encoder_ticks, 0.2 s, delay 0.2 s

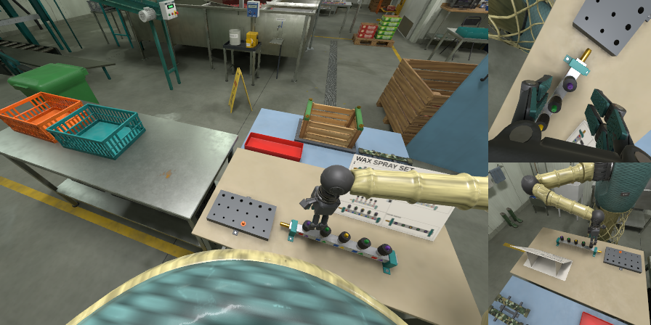R joints 93 59 67 138 76 75 163, 479 -201 147, 0 1 -100, 99 11 0, 70. Torso joints 825. Base. Camera 128 11 802, 66 10 -74, 15 -99 0
3111,2724,2814,3619,2916,2902,3907,70,825,0,0,2048

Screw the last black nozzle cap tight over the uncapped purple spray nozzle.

3142,2729,2827,3628,2958,2920,3902,70,825,0,0,2048
